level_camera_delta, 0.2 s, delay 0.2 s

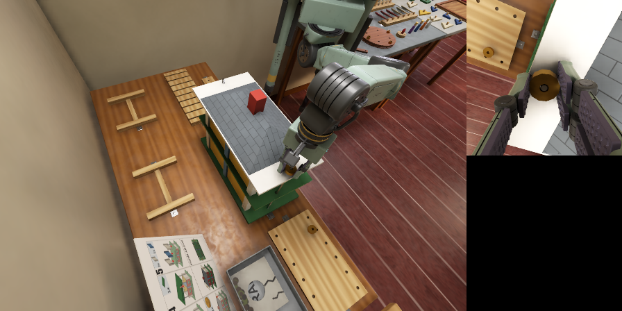R 183 474 274, 0 100 0, -77 0 64, 27. Base. Camera 771, 6 84 54, 100 -7 0

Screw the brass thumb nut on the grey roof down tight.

R501500500500598500491 B500500500
